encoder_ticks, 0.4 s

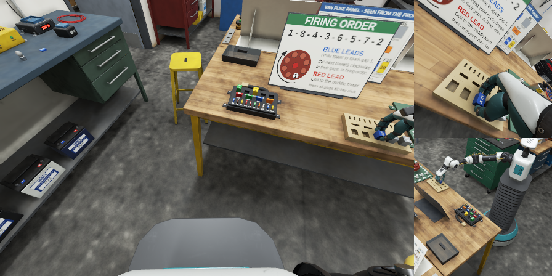R joints 19 67 74 59 -61 7, 464 -677 46, 0 0 -100, 93 -36 0, 30, tips 15 25 125, 23 70 126, 6 69 126, -10 40 66, -21 39 59. Torso joints 301. Base. Camera 101 -7 531, 59 0 -81, -1 -100 0
2265,2805,2887,2722,1352,2126,30,15,25,125,23,70,126,6,69,126,-10,40,66,-21,39,59,301,0,0,2048

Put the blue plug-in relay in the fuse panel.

2265,2805,2887,2722,1352,2127,10,15,26,124,23,65,126,6,66,126,-10,40,66,-21,40,58,301,0,0,2048
